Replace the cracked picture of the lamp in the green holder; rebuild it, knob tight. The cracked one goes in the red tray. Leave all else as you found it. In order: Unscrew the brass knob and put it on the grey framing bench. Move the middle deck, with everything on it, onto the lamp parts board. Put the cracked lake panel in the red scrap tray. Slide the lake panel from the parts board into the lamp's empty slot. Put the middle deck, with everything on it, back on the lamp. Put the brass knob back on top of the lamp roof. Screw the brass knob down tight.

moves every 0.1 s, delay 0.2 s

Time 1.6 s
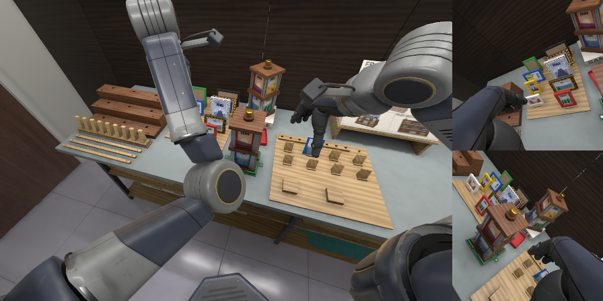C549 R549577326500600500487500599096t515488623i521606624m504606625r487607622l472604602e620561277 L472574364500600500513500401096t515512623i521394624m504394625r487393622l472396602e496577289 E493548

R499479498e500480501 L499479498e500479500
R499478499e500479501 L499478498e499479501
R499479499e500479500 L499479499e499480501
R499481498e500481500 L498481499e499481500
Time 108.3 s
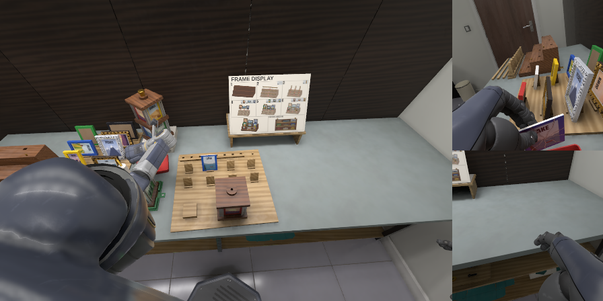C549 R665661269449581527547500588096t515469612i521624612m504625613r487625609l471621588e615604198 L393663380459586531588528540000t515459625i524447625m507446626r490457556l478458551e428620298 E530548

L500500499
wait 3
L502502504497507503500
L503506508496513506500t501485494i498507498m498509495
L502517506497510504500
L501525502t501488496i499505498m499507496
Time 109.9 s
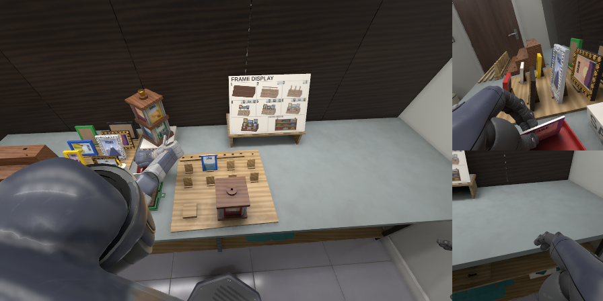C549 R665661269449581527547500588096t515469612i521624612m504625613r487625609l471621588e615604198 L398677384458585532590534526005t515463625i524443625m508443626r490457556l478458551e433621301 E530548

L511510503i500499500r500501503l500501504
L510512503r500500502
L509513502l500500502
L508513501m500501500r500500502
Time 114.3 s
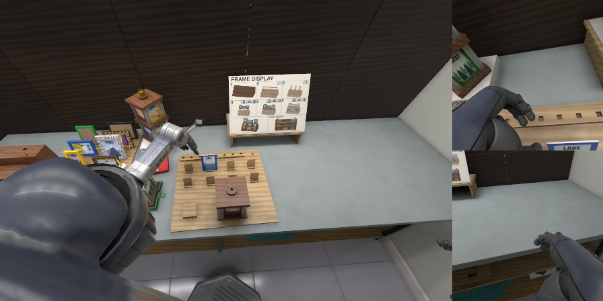C549 R665661270448581527547500588096t515469612i521624612m504625613r487625609l471621588e615604198 L465663390538592497539481410031t515476625i524430625m507430625r490460566l479461559e421617295 E530548

L519497502497515494500
L511498501498509496500
hold
hold
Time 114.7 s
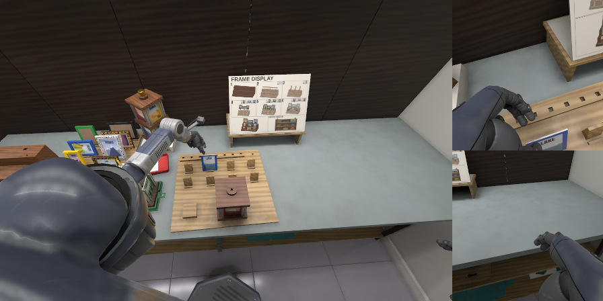C549 R665661269449581527547500588096t515469612i521624612m504625613r487625609l471621588e615604198 L474662390544588482513474404031t515476625i524430625m507430625r490460566l479461559e422614302 E530548

L499499498500500500500
L500501498t500497500i500502500m500502500
L500512496499500500500t501493499
L499522493t500498500i500502500
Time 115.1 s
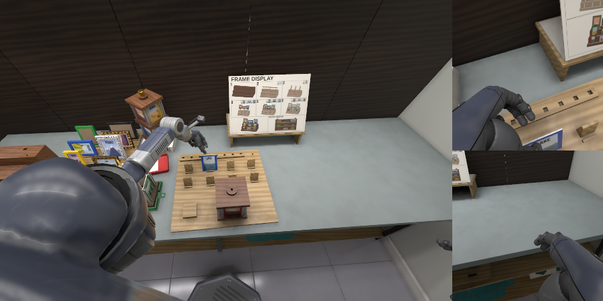C549 R665661269449581527547500588096t515469612i521624612m504625613r487625609l471621588e615604197 L475662390545587480510473404031t515476625i524430625m507430625r490460566l479461559e422613302 E530548

L499522493499499500500
L499517494e502503498
L500513495t500501500
L499511496
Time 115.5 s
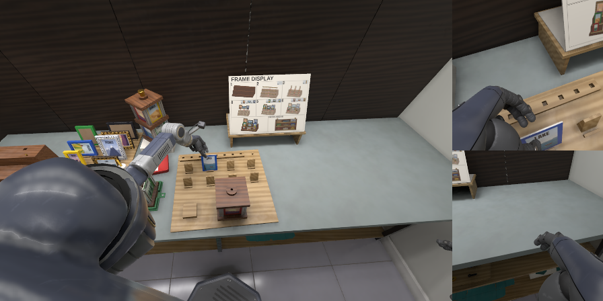C549 R665661269448581527547500588096t515469612i521624612m504625613r487625609l471621588e614604197 L475669388545587479510472405026t515473624i524432625m506432625r490460566l479461559e424616300 E530548

L499507497
hold
L499500499
Lt500496500i500504500m500504500
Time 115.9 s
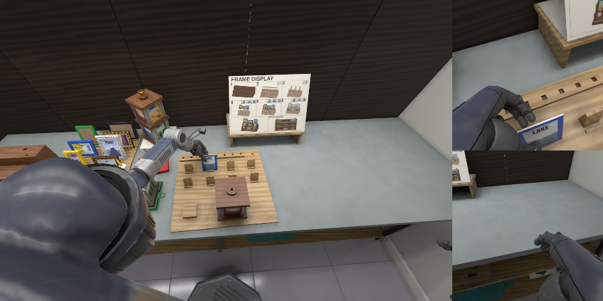C549 R665661269449581527547500588096t515469612i521624612m504625613r487625609l471621588e615604198 L475674387545587479511472405027t515474624i524432625m506432625r490460566l479461559e425617299 E530548

Lt500495500
Lt500495500i500505500m500505500
Lt500495500i500505500m500505500
Lt500496500i500505500m500505500
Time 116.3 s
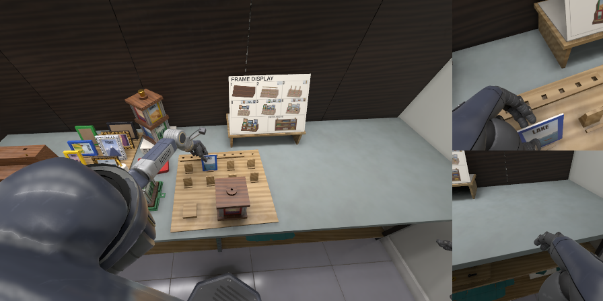C549 R665661269448581527547500588096t515469612i521624612m504625613r487625609l471621588e614604198 L475674387545587479511472405020t515470624i524436625m506436625r490460566l479461559e424617299 E530548

Lt500496500i500505500m500505500
Lt500496500i500505500m500505500
Lt500495500i500505500m500505500
Lt500495500i500505500m500505500
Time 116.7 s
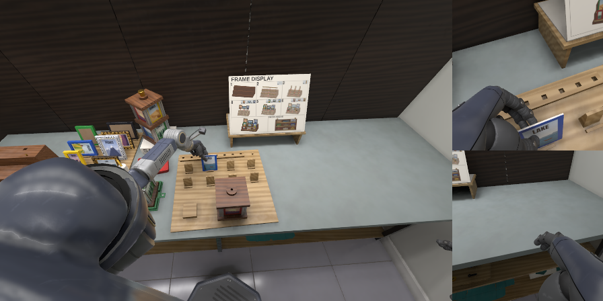C549 R665661269448581527547500588096t515469612i521624612m504625613r487625609l471621588e614604198 L475674387545587479511472405009t515465624i524442625m506442625r490460566l479461559e424617299 E530548

Lt500495500i500505500m500505500
Li500505500m500505500
Lt500494498i499502499m499502499
Lt501487495i498504497m499504497r500500497l500500497
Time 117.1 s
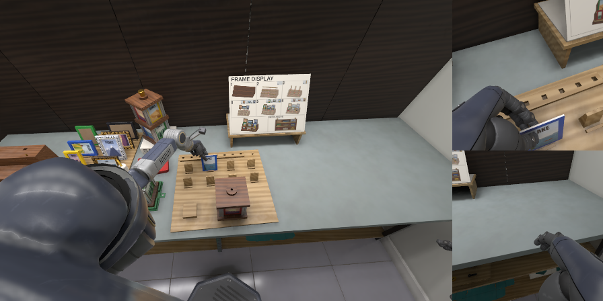C549 R665661269448581527547500588096t515469612i521624612m504625613r487625609l471621588e614604198 L475674387545587479511472405001t515462625i524447626m507446626r490460566l479461559e425617299 E530548

Lt502482493i498506497m499506496
Lt502484494i498507497
L499498500i498509497m500508496r500500497l501500498
L499494501l501499498
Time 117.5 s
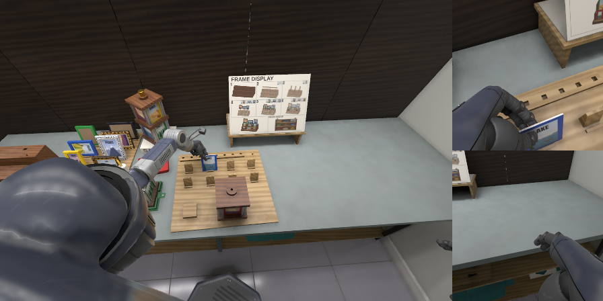C549 R665661269448581527547500588096t515469612i521624612m504625613r487625609l471621588e614604198 L475674387545587479511472405000t515460624i524446626m506446625r490460563l479460557e424617299 E530548

L499489502r500500497l501499498
L499483502r500500497l500500498
L500476501
L499470501r499499497l500500498
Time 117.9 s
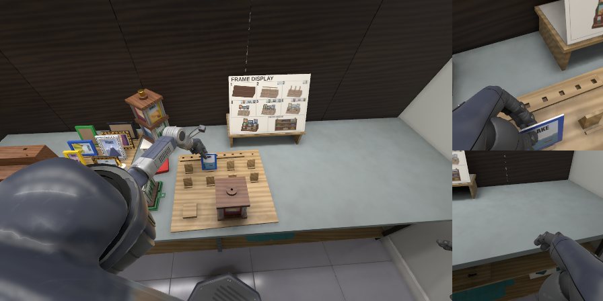C549 R665661269448581527547500588096t515469612i521624612m504625613r487625609l471621588e615604198 L475671387545587479511471405000t515460624i523447626m507447625r491460560l479460555e424617300 E530548

L499466500e491488508
L499465499
L499467500i499508497r500499499l500499499
L500479500
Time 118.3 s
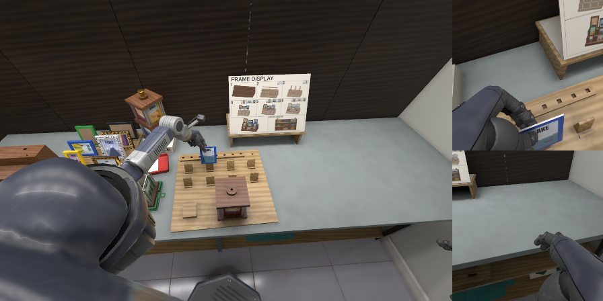C549 R665661269448581527547500588096t515469612i521624612m504625613r487625609l471621588e614604198 L475657388544587479511472405000t515460624i523447626m507447625r490459558l479460553e421613301 E530548

hold
Lr500499499l500499499
hold
L502498497500501500500
L513490485502505500500
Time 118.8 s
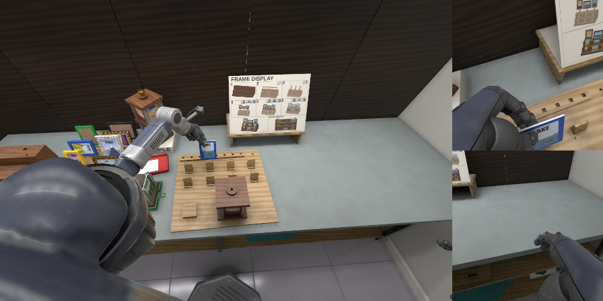C549 R665661269448581527547500588096t515469612i521624612m504625613r487625609l471621588e614604197 L475650388545587479511472405000t515460624i524447626m507447625r490459557l478459552e419610303 E530548

L525482472505509499500e497505490
L531478466506511498500e497506489
L532477465505511498500e499505492
L531478466505511498500e501504495
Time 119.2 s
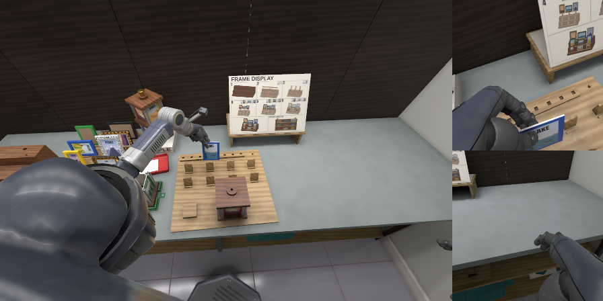C549 R665661269449581527547500588096t515469612i521624612m504625613r487625609l471621588e615604197 L481646382543588479504475403000t515460624i524447626m507447625r490458556l478458551e419612300 E530548

L531479467505512498500e502503497
L531478467505512498500e503502500
L531478467505511498500e503501503
L531478467505511498500e504500505
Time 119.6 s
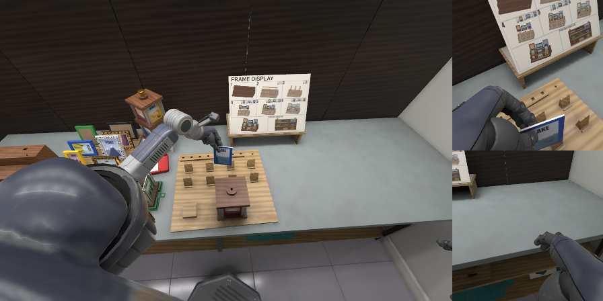C549 R665661270448581527547500588096t515469612i521624612m504625613r487625609l471621588e614604198 L495637367542588479486484402000t515460624i524447626m507447625r490458556l478458551e419614297 E530548

L532478467505511498500e506499508
L532478466505511498500e508498512
L531478466505511498500e509497515
L530478467506511498500e511495517
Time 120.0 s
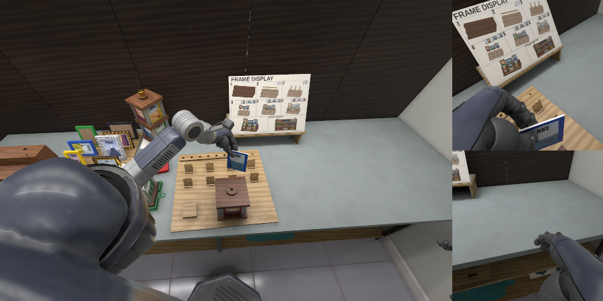C549 R665661269448581527547500588096t515469612i521624612m504625613r487625609l471621588e614604198 L509627353541589480470492405000t515460624i524447626m507447625r490458556l478458551e420614299 E530548

L528479470505511498500e512494519
L517487481503507499500e509496513
L505495493e504498504
L499499499
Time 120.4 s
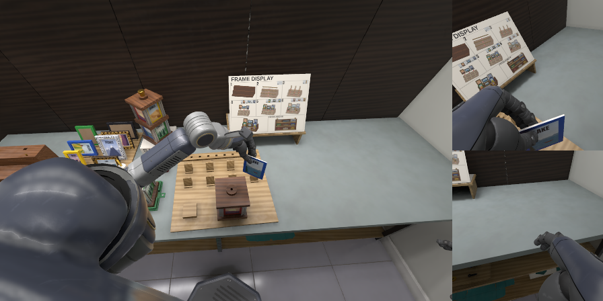C549 R665661270448581527547500588096t515469612i521624612m504625613r487625609l471621588e614604198 L523618339539590481454501411000t515460624i524447626m507447625r490458556l478458551e425612307 E530548

hold
hold
hold
hold
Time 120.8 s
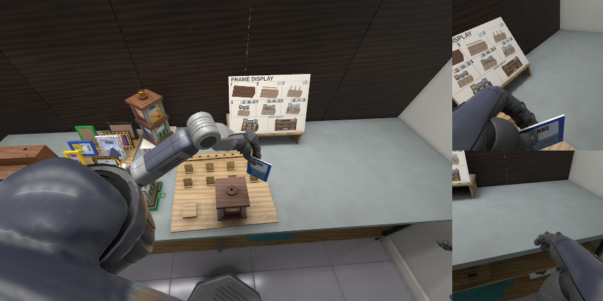C549 R665661269448581527547500588096t515469612i521624612m504625613r487625609l471621588e614604198 L525617337539590481452502412000t515460624i524447626m507447625r490458556l478458551e426612307 E530548

hold
L498500500
hold
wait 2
B499502503
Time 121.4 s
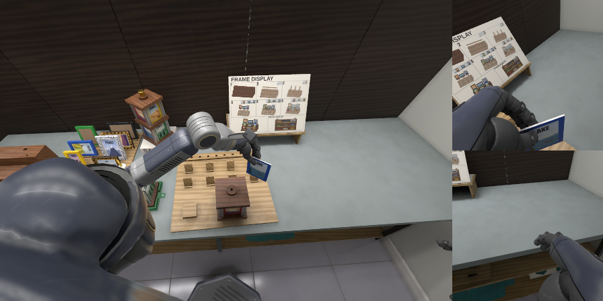C549 R665661270448581527547500588096t515469612i521624612m504625613r487625609l471621588e614604198 L525617338539590481453502412000t515460624i524447626m507447625r490458556l478458551e426612307 E530548

B495507513
B490514526
B485522539
B480529550
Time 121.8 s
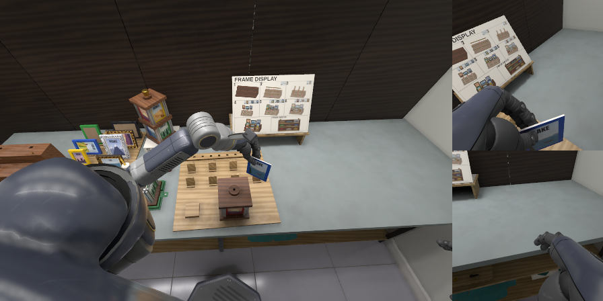C549 R664662270448581527547500588096t515469612i521624612m504625613r487625609l471621588e613604197 L524617337539590481452502412000t515460624i524447626m507447625r490458556l478458551e425612308 E530548

B476534560
B473537567
B471539571
B470539573
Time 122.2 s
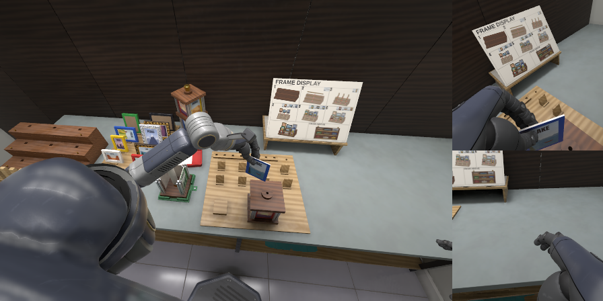C549 R665661269448581527547500588096t515469612i521624612m504625613r487625609l471621588e616604194 L524617337539590481453502412000t515460624i524447626m507447625r490458556l478458551e430612308 E530548

B470539573
B472537569
B475534563
B479530554
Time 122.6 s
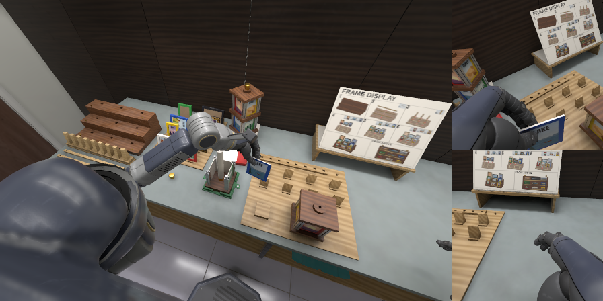C549 R665661269448581527547500588096t515469612i521624612m504625613r487625609l471621588e616604194 L524617337539590481452502412000t515460624i524447626m507447625r490458556l478458551e431612309 E530548

B483524544
B488517531
Lt503485494r499499500 B493510518
hold
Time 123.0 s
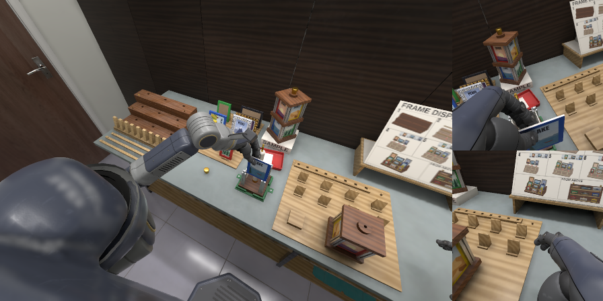C549 R666661269449582527547500588096t515469612i521624612m504625613r487625609l471621588e617604196 L525617337540590481453502412000t515460624i524447626m507447625r490458556l478458551e429612308 E530548

hold
hold
L499499499
hold
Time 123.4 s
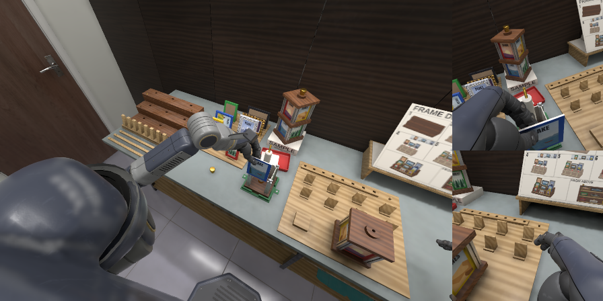C549 R665661270448581527547500588096t515469612i521624612m504625613r487625609l471621588e614604198 L525617338539590481452502412000t516460624i524447626m507447625r489457556l478458551e426612307 E530548

hold
hold
hold
hold
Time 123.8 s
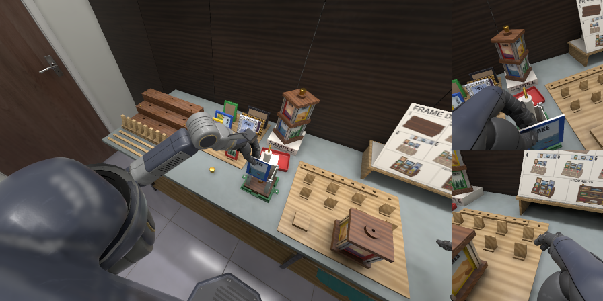C549 R665661269449581527547500588096t515469612i521624612m504625613r487625609l471621588e615604198 L525617337539590481453502412000t516460624i524447626m507447625r489457556l478458551e426612307 E530548

L504516508
L508532517
L510538521
L510535522e507507497
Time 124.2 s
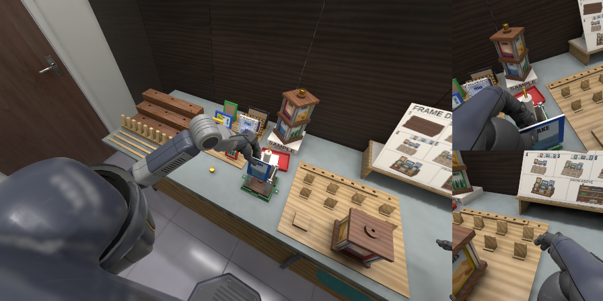C549 R665661270448581527547500588096t515469612i521624612m504625613r487625609l471621588e614604198 L526622340539590481453502412000t516460624i524447626m507447625r489457556l478458551e426613307 E530548

L509525520e507502503
L508514517e508500507
L508509515e508498508
L507507513e507498507
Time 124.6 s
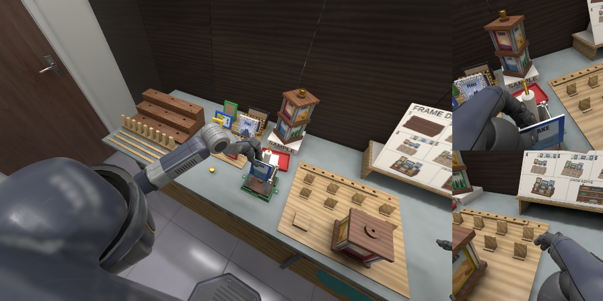C549 R665661269449581527547500588096t515469612i521624612m504625613r487625609l471621588e614604198 L531635349539590480452501412000t516460624i524447626m507447625r489457556l478458551e429616305 E530548

L504508508e505500503
L501509504e502502500
hold
hold
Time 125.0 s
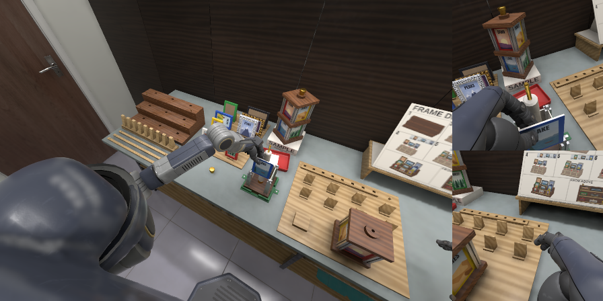C549 R665661269448581527547500588096t515469612i521624612m504625613r487625609l471621588e614604198 L534639354539590480452502412000t516460624i524447626m507447625r489457556l478458551e432616308 E530548

L498500499
hold
hold
hold
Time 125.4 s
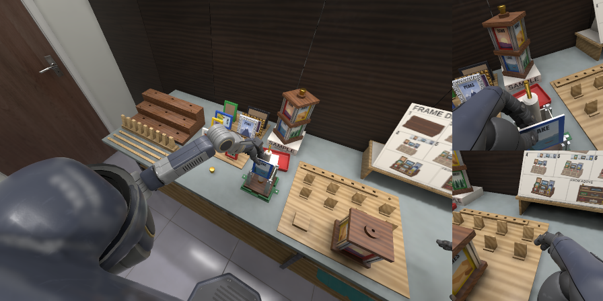C549 R665661269448581527547500588096t515469612i521624612m504625613r487625609l471621588e614604198 L534640355539590481453502412000t516460624i524447626m507447625r489457556l478458551e432616307 E530548

L499502500502499498500
L498504500503499497500
L498506499
L499507499
L499508500
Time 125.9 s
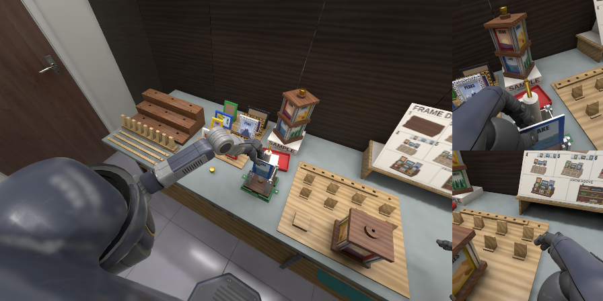C549 R665661269448581527547500588096t515469612i521624612m504625613r487625609l471621588e614604198 L534641355541590483453505412000t516460624i524447626m507447625r489457556l478458551e432618305 E530548

L499508500
hold
hold
L498499499
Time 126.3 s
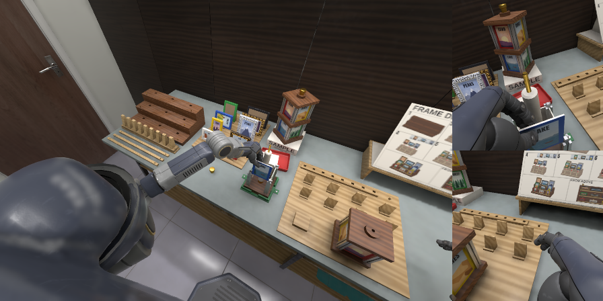C549 R665661269448581527547500588096t515469612i521624612m504625613r487625609l471621588e614604198 L534645355541589483453505412000t516460624i524447626m507447625r489457556l478458551e432620303 E530548

hold
L499501500
L499509500
L499517499
